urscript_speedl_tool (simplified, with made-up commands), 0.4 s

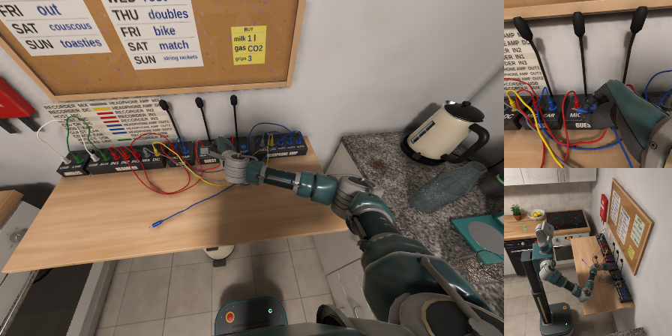R -164 523 492, -65 69 31, 17 -26 95, 0, tips 15 37 125, 17 59 126, 7 44 65, -10 42 58, -22 41 53. Base. Head -7 52. Camera 1528, 0 79 62, 100 0 0

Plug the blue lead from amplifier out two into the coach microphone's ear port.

speedl(in_tool([-0.003, -0.001, -0.067, 0.07, -0.34, -0.50]), a=5)
rq_move(255)
set_thumb([0.000, 0.000, 0.000])
set_index([0.000, 0.000, 0.000])
set_middle([0.000, 0.001, -0.004])
set_ring([0.000, 0.003, -0.002])
set_little([0.000, 0.000, -0.005])
set_base([0.000, 0.000, 0.000])
set_head([0.00, 0.00])
